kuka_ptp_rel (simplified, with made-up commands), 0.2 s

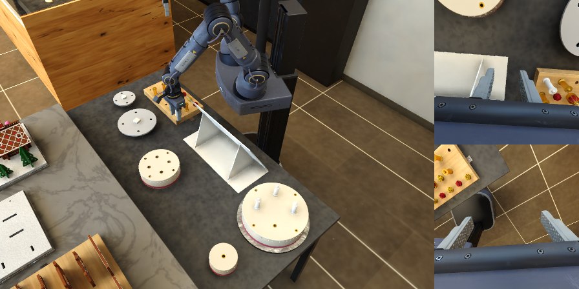R joints 23 5 1 93 -19 74 -18, 375 -423 393, 0 0 -100, 0 -100 0, 110. L joints -10 34 -13 111 -22 38 43, 430 209 194, 0 0 -100, 44 -90 0, 39. Torso joints 588. Base. Camera 499 1327 1235, -15 -65 -75, -97 23 0

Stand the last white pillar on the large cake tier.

L: PTP_REL {A1 -6.21, A2 3.88, A3 0.15, A4 -0.01, A5 0.46, A6 -1.63, A7 6.87}
